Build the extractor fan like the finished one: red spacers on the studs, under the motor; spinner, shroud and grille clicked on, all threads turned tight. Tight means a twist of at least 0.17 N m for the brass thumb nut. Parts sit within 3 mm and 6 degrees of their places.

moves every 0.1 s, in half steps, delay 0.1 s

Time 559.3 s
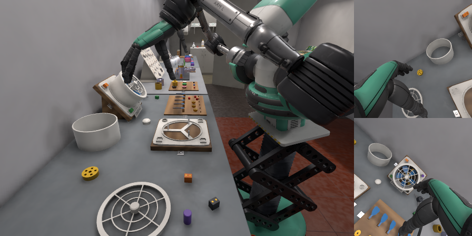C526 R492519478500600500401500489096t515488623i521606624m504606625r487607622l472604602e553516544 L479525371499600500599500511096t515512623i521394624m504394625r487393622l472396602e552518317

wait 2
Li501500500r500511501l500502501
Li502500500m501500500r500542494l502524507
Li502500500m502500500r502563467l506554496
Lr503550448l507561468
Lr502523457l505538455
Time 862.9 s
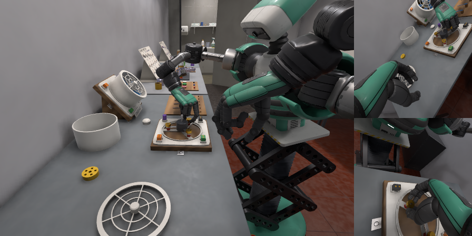C526 R508582421500600500586500449019t515530623i524564625m506563624r490542556l478541551e519525508 L528545329500600500588500452024t515473624i524433625m506434625r490459566l479461560e622534302

R502502501500374500500t500502501i499501501m500498501r500499510l501498509e477502393
R500500500502374501500t500502500i499499500m500499500l501498508
R500500500502400501500t501514496i498493498m499494498r500500505l500499505e495490427
R500502500502448501500t502524491i498487496m499489495r500501498l500501498
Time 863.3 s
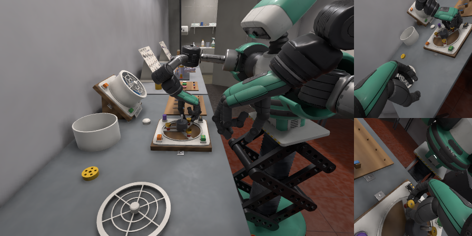C526 R508582421501600500594499534017t516531624i524563625m506562625r490540565l479539558e513526488 L528545329500600500588500452024t515473624i524433625m506434625r490459566l479461560e622534302

R499500502502512501500t502526490i498487496m499489495r500500497
R501498503502574501500t501524491i498487496m500490496r500500497
R501498503500610500500r500500497l500500498e508502581
R502498501500624500500l500500498
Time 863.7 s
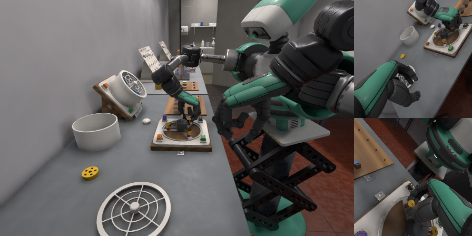C526 R508582421500600501599500514012t515533623i523561625m506559624r490541561l479540556e513526487 L528546329500600500588500452024t515473624i524433625m506434625r490459566l479461560e622534302

R502498501500626500500t503522491i498489496m500491496r500500497l500501498e527494608
R502498501498626499500t503519493i499490497m500492497l500501498
R500498500498626499500t502510497i499495498m500496498r500500499l500500499e546478603
R500498500498626499500t500501500i499500500m499500500r500500501l500499501
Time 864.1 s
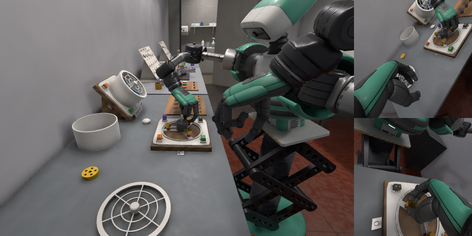C526 R508582421500600501574500432012t514533623i524561625m506560624r490541558l478541553e518525508 L528545329500600500588500452024t515473624i524433625m506434625r490459566l479461560e622534302

R500498500498598499500t500499500i499501500m500501500
R501498498498550499500t500499500i500501500m500501500e523480529
R499500497500488500500t501499500i500502500m500502500
R499500497500428500500t501499500i500502500e468524457
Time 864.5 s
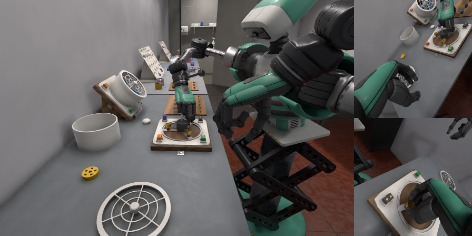C526 R508582421500600500527500404017t514530624i523563625m506561624r490541559l478540554e526520521 L528545329500600500588500452024t515473624i524433625m506434625r490459566l479461560e622534302

R500502500500390500500
R501500498500376500500e451526404
R502500496500372500500
R502500496500372500500t500499500m500501500r500500501l500500501e467506387
